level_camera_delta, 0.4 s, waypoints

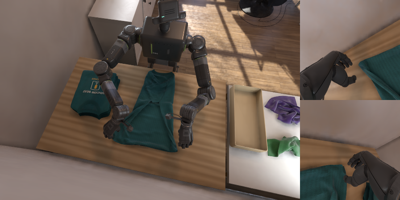R -235 979 200, 0 100 0, -77 0 -64, 36, tips 15 22 124, 21 73 125, 4 72 126, -12 73 121, -28 75 109. L 170 939 156, 0 100 0, 3 0 100, 36, tips 15 -21 124, 21 -72 125, 4 -72 125, -12 -73 122, -28 -75 109. Base. Camera 1070, -1 92 40, 100 1 0

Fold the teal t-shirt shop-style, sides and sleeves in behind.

R491514489500496500490t500509498i500495499m500496499r500498500l500498500 L506498503500502500499t500500500i500500500m500500500r500500500l500500500 B500500500
